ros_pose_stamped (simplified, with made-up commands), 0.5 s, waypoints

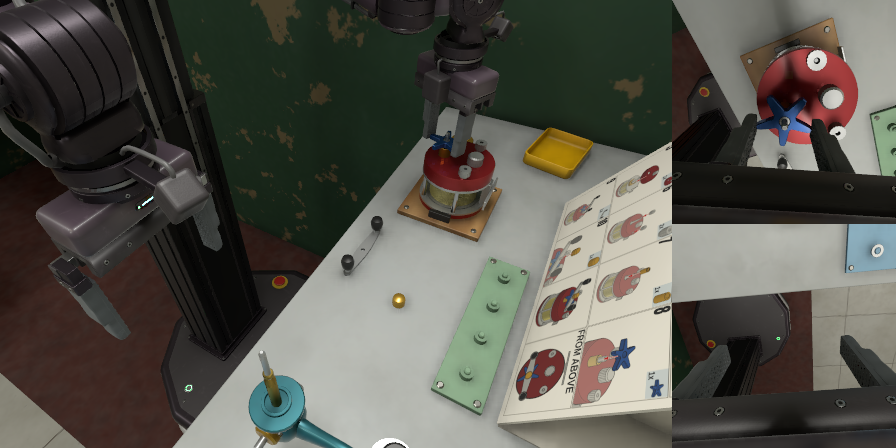R 209 -243 177, 0 0 -100, 0 -100 0, 110. L 334 188 127, 0 0 -100, 90 -44 0, 53. Base. Camera 485 -369 489, -39 60 -70, 86 51 -3
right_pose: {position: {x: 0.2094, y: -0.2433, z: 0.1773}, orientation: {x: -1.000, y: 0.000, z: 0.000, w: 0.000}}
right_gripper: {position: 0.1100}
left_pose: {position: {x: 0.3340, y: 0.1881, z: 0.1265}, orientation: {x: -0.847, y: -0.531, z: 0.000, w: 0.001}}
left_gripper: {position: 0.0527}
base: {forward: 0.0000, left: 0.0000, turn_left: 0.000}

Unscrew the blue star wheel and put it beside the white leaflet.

right_pose: {position: {x: 0.2088, y: -0.2434, z: 0.1773}, orientation: {x: -1.000, y: 0.000, z: -0.001, w: 0.000}}
left_pose: {position: {x: 0.3411, y: 0.1892, z: 0.1287}, orientation: {x: -0.432, y: -0.902, z: 0.000, w: -0.001}}
left_gripper: {position: 0.0427}
base: {forward: 0.0000, left: 0.0001, turn_left: 0.000}
